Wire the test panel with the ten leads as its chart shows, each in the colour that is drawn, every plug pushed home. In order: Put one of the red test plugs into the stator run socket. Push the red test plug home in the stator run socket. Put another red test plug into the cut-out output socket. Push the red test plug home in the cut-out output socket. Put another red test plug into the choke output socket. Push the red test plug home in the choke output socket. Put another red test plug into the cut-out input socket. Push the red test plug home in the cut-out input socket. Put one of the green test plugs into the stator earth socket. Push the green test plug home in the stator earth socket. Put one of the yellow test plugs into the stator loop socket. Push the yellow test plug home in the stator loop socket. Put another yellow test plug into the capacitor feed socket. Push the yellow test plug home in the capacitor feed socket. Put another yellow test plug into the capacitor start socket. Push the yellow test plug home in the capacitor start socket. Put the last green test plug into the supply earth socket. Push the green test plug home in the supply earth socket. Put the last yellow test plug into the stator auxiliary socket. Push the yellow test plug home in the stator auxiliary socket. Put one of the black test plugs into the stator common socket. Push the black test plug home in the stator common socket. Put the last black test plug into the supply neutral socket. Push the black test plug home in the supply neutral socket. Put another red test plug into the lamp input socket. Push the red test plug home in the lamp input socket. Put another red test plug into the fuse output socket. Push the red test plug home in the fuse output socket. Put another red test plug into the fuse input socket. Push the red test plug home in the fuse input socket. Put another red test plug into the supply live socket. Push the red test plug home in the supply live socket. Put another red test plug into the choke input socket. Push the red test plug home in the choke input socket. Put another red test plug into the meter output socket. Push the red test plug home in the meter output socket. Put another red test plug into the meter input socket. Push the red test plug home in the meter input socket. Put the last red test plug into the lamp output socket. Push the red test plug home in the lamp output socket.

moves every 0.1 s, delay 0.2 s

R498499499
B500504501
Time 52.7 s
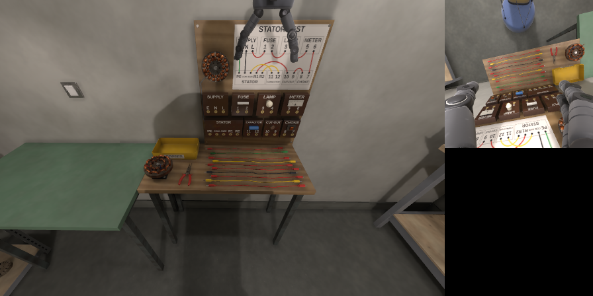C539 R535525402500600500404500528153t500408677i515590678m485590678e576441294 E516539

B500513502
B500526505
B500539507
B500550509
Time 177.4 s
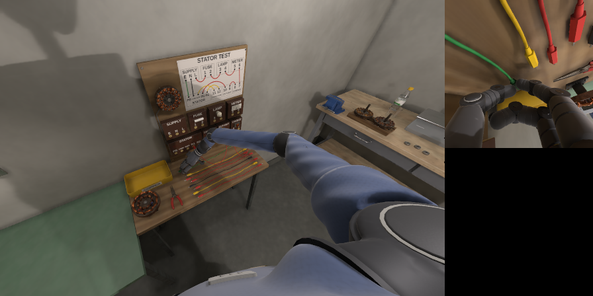C546 R429725417432570480498472404000t500483672i515503672m485475619e570622372 E480545

hold
hold
hold
R500489491501502500500
R500479482501503500500e521497498
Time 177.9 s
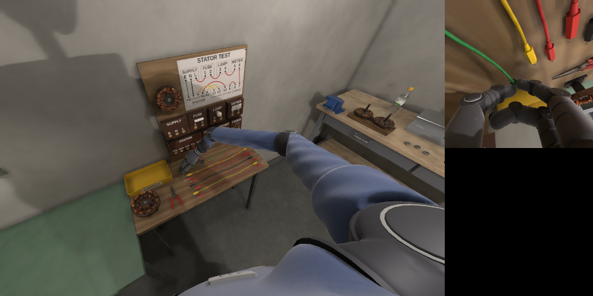C546 R429724417432570480498472404000t500483672i515503672m485475619e570621373 E480545

R501470471501505500500e531497495
R501466462502507500500e535500492
R501464456502508500500
R501464454501508500500
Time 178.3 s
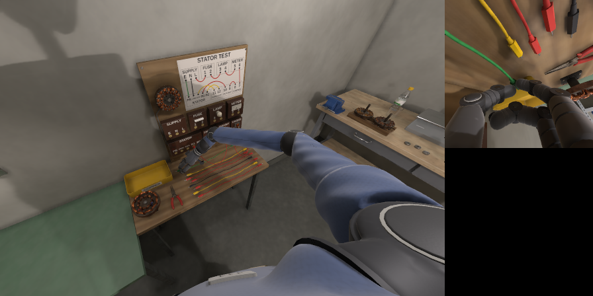C546 R430715409431571486492473404000t500483672i515503671m485475619e583620370 E480545

R500464454501508501500
R500464454502508501500
R501464454502509500500
R500463454501509500500
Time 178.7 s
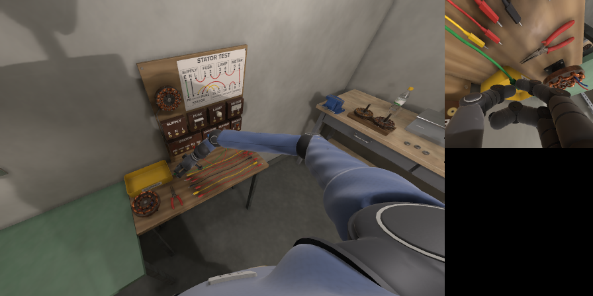C546 R430700391430571497480476405000t500483673i515503671m485475619e596621366 E480545

R501465454501508500500e511497497
R500464454502508500500e507496500
R500464454502508500500e502497501
R500464454501508500500e496498503
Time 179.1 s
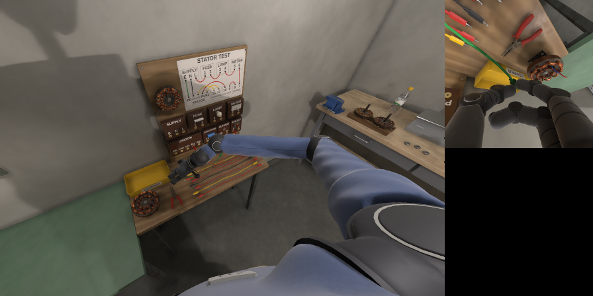C546 R431685372430571508467479408000t500483673i515503671m485475619e600620365 E480545

R500464454501508500500e489497506
R500464454502508499500e481495511
R499463454502508499500e469491516
R499466458502509499500e457485521
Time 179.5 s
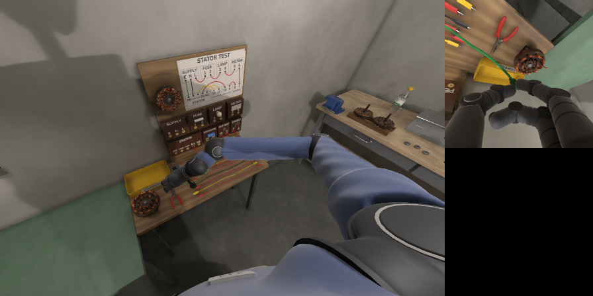C546 R432670354432571518456481412000t500483673i515503671m485475619e595619368 E480545

R499478474502512498500
R499493494503515498500
R498510519503516497500
R499523537503515497500
